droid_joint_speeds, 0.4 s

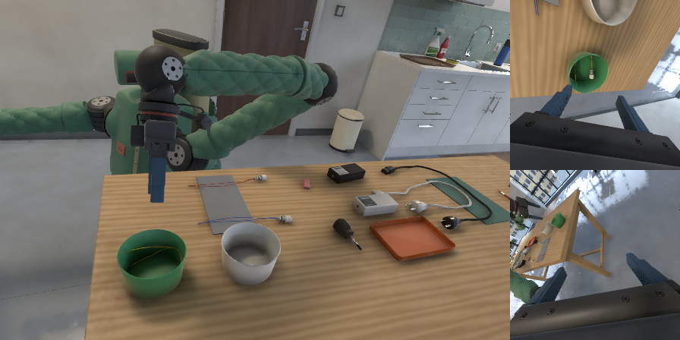R joints 79 40 -31 115 -71 81 28, 625 -101 151, 14 84 -52, 82 -39 -42, 110. L joints 22 134 -1 113 -66 79 159, 527 585 171, 36 30 -88, 53 71 46, 80. Torso joints 174. Camera 831 936 512, -76 -40 -52, -54 83 14

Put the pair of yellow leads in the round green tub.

done
